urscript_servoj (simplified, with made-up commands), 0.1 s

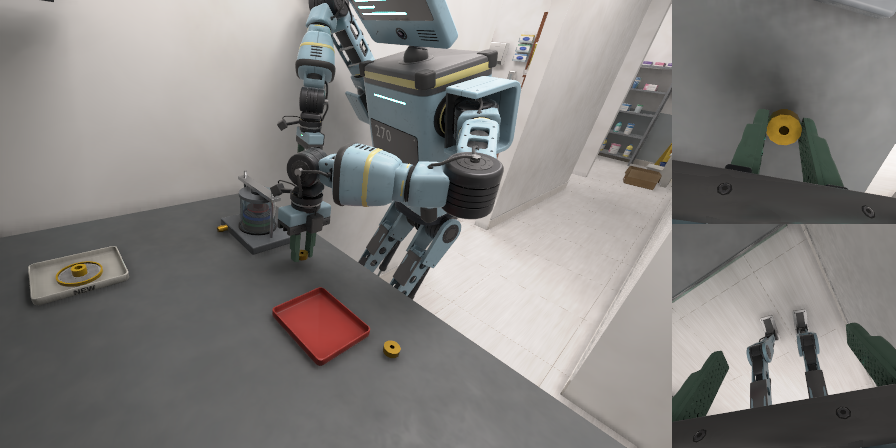R joints 160 -4 -147 122 -40 29 -115, 358 -71 118, 0 0 -100, 0 -100 0, 110. L joints 92 49 -83 98 78 -86 -25, 496 278 38, 0 1 -100, -96 -28 0, 29. Torso joints 465. Base. Camera 747 882 461, -43 -78 -46, -90 42 12
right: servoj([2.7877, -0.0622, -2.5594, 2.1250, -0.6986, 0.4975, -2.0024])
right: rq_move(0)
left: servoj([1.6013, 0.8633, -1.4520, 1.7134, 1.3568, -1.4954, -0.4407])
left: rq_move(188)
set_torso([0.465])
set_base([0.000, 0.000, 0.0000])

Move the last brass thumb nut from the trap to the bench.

left: servoj([1.5691, 0.8571, -1.4612, 1.6979, 1.3300, -1.4631, -0.4422])
left: rq_move(255)
